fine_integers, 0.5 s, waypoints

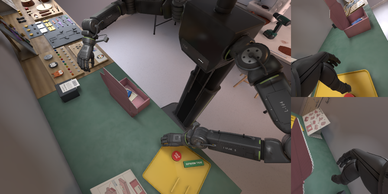R 582 -251 1082, 12 12 -98, 69 70 17, 31, tips 12 17 105, 18 61 105, 4 60 105, -10 61 102, -23 63 91. L 355 243 877, -3 -3 -100, -76 65 0, 65, tips 13 -1 105, 18 -78 105, 3 -78 105, -10 -79 102, -23 -78 90. Base. Camera 610 366 1629, -30 -48 -83, -87 48 4
58193,-25075,108194,11692,28351,2477,3070,1222,1736,10484,1787,6097,10548,380,6035,10481,-1040,6092,10174,-2259,6313,9121,35527,24265,87691,12905,-28259,245,6484,1288,-65,10465,1797,-7804,10533,346,-7813,10498,-1048,-7894,10199,-2278,-7848,9041,0,0,0

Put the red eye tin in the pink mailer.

58208,-25067,108190,11650,28369,2445,3115,1214,1740,10486,1786,6139,10490,382,6038,10446,-1038,6098,10170,-2267,6368,9121,34924,31470,87548,13264,-28176,140,6526,1281,10,10468,1793,-7820,10531,341,-7831,10498,-1044,-7952,10197,-2309,-7907,9034,-5,-16,-1
